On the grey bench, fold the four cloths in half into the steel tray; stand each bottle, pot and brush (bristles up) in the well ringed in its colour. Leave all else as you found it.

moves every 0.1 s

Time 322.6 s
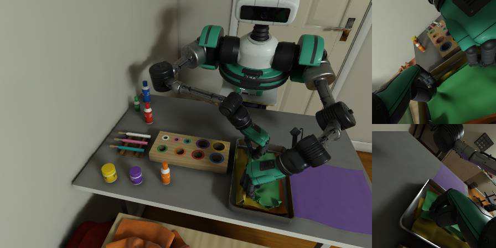C538 R557647400500600500597500477000t515543622i521556625m504552624r488549622l472551609e473605461 L548648362499600500597500477000t512452621i520445626m504443626r487451621l472449610e626619413

R496500501 L496500501
R497500501
L499500501
hold
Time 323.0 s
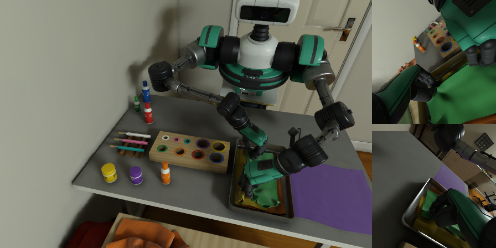C538 R555647401500600500597500477000t515543622i521556625m504552624r488549622l472551609e472605462 L547648362499600500597500477000t512452621i520445626m504443626r487451621l472449610e625619413

hold
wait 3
Rt501512495i500491497m500498499r499501500l500502500 Lt507475485i499520490m501512494r500499500l500499500
Rt501502499i500498499m500504500r499508500l500506500 Lt505491495i500509496m500504497r500492501l500495500
Rt500489501i500507500m500512501r500512500l499515501 Lt503512502i500494499m500494499r500486501l500486500
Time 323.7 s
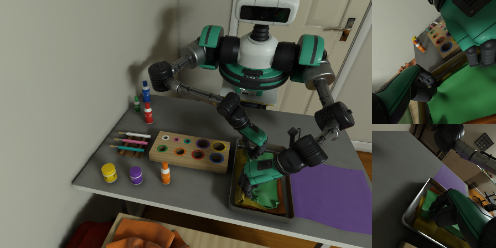C538 R555647401500600500597500477000t516543623i521556625m504553624r487551622l472553609e472605462 L546648362499600499597501477000t513452621i522444626m504442626r487448622l472447610e625619413

Rt499484502i500511500m500514501r500516501l500516500 Lt502522504i499488500m500490499r500484501
Rt499484502i500511501m500511501r500511500 Lt503524504i499487500m500490500r500489499
Rt500491501i500506500r500507499l501506499 Lt501515502i499492500m500494500l500493499
Rt500497500 Lt500504500i500498500m500499500
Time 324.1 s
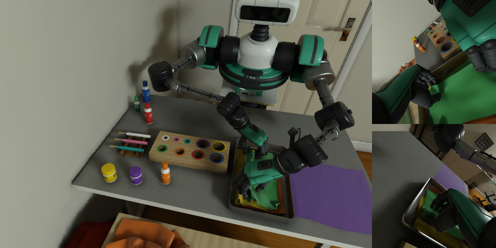C538 R555647401500600500597500477026t515527624i521567625m504567625r487567622l472569609e472605462 L546648362499600499597501477028t515475624i521432625m504432625r487433621l472434609e625619413

Rl500501500 Lr500499500
Ll500499500
Lt500499500
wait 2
R500499500
R500498500 L500498500
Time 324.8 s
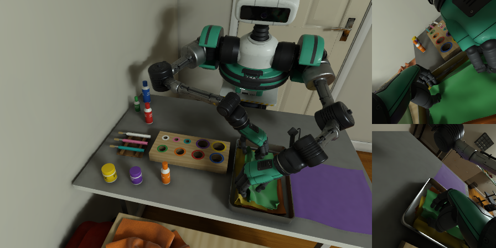C538 R555647401500600500597500477026t515526624i521568625m504568625r487568621l472570609e472605462 L546648362499600499597501477026t515474624i521432625m504432625r487432621l472430609e625619413

R500497500 L500497500
R500496500 L500496500
L500497500
hold
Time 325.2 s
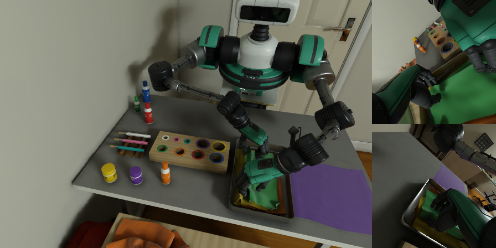C538 R555646401500600500597500477026t515526624i521568625m504568625r487568621l472570609e472605462 L546647362499600499597501477026t515474624i521432625m504432625r487432621l472430609e625618412

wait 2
R501499501 L500499501
R501496501 L500497501
R501493500 L500494501
R501490500 L500489500501500500500
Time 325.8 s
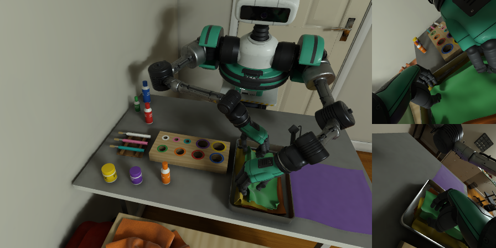C538 R556644401500600500597500477026t515526624i521568625m504568625r487568621l472570609e472605462 L546645362499600500597500477026t515474624i521432625m504432625r487432621l472430609e625618412

R501487500501500501500 L501486500501500499500e500490497
R503484500 L503483500
R506482499 L506482499
R510481498e506489494 L509482498
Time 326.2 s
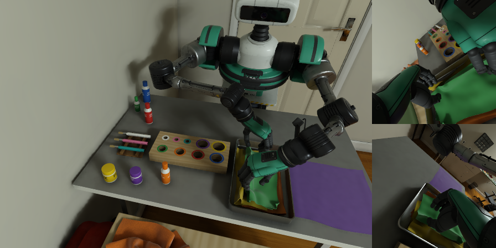C538 R557638400499600501597501477026t515526624i521568625m504568625r487568621l472570609e474602460 L548638362500600500597500477026t515474624i521432625m504432625r487432621l472430609e625614411

R511482498e507488493 L511482497
R511485498 L511485498
R509488498 L509487499
R506490498 L506490499
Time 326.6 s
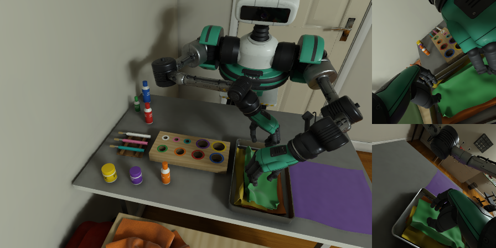C538 R561632399499600501597501477026t515526624i521568625m504568625r487568621l472570609e477598458 L552633361500600500597500477026t515474624i521432625m504432625r487432621l472430609e627612410

R504493499 L504493499
R502496499 L502497500
R501498500 L501498500
hold
hold
